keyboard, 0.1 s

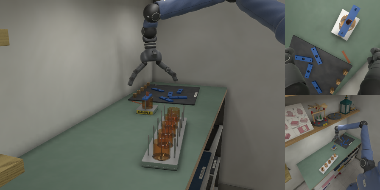R 54 297 1380, 8 99 -13, -99 6 -16, 152, tips 0 -119 157, 15 118 161, -15 118 160. Base. Camera 415, 0 25 97, 100 0 0

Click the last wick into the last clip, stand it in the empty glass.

> a7 r3 w3 i1 q4 j1
